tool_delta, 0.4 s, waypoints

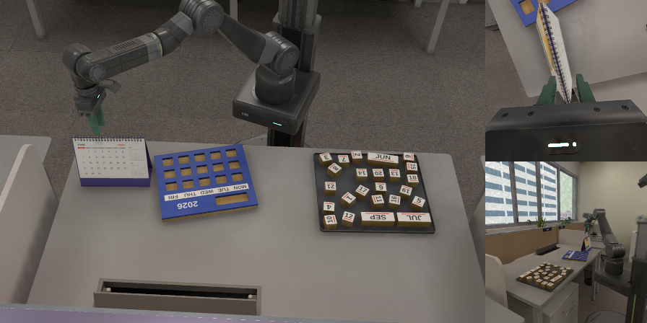R -413 1208 1205, 8 99 -14, -14 -13 -98, 34. Base. Camera 1448, 1 75 66, 100 -1 0

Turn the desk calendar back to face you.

R516490520516490485500 B500500500
